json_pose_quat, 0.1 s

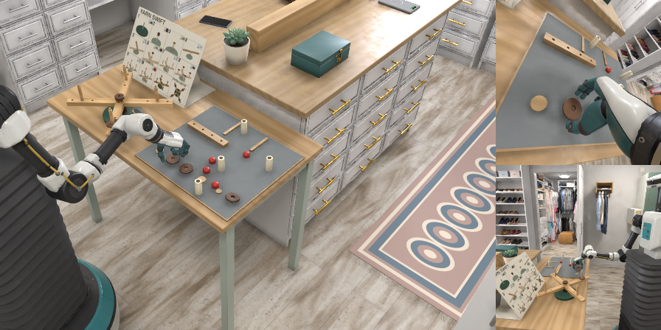R 482 -374 837, 0 0 -100, 83 -56 0, 60, tips 15 9 124, 24 85 126, 6 83 125, -10 41 66, -21 39 59. Base. Camera -628 -1217 2088, 66 32 -69, 45 -89 2
{"arm": {"position": [0.482, -0.374, 0.837], "rotation": [0.001, -0.883, -0.469, 0.000], "gripper": 0.060, "thumb": [0.015, 0.009, 0.124], "index": [0.024, 0.085, 0.126], "middle": [0.006, 0.083, 0.125], "ring": [-0.010, 0.041, 0.066], "little": [-0.021, 0.039, 0.059]}, "base": [0.000, 0.000, 0.000]}

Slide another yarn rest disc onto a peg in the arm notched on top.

{"arm": {"position": [0.483, -0.374, 0.828], "rotation": [0.000, -0.883, -0.469, -0.002], "gripper": 0.053, "thumb": [0.015, 0.013, 0.124], "index": [0.024, 0.081, 0.126], "middle": [0.006, 0.078, 0.125], "ring": [-0.010, 0.040, 0.065], "little": [-0.021, 0.039, 0.058]}}
